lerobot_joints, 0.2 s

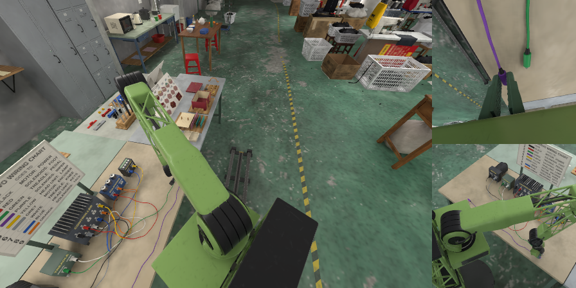R joints 15 74 139 20 -49 34, 541 -192 31, 15 -30 -94, 90 44 0, 12. Torso joints 924. Base. Camera -12 132 1062, 40 -52 -75, -79 -61 0
{"j1.pos": 15.0, "j2.pos": 74.2, "j3.pos": 139.5, "j4.pos": 19.6, "j5.pos": -48.7, "j6.pos": 34.1, "grip.pos": 12, "t1.pos": 923.7, "forward.pos": 0.0, "left.pos": 0.0, "turn_left.pos": 0.0}

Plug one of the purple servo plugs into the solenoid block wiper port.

{"j1.pos": 11.7, "j2.pos": 72.5, "j3.pos": 139.6, "j4.pos": 17.0, "j5.pos": -48.6, "j6.pos": 28.0, "grip.pos": 0, "t1.pos": 923.5, "forward.pos": -0.1, "left.pos": 0.0, "turn_left.pos": 0.0}
